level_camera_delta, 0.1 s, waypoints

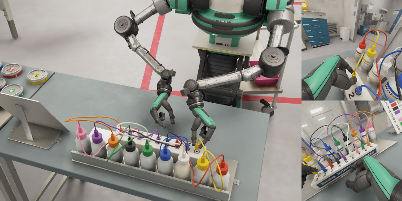R 38 1012 1063, 44 50 -75, -86 -1 -51, 15, tips 15 26 124, 15 68 126, 6 43 74, -10 40 66, -21 40 59. L 146 978 911, -34 73 -59, -87 0 50, 3, tips 15 -33 125, 16 -58 126, 6 -44 65, -10 -43 57, -21 -42 52. Base. Camera 1072, -2 64 77, 100 3 0

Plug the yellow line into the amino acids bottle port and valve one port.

R500500500500500500501t500499500i500500500m500500500r500500500l500500499 L501507500500500500497t500491497i501509497m500500500r500500500l500500500 B500500500
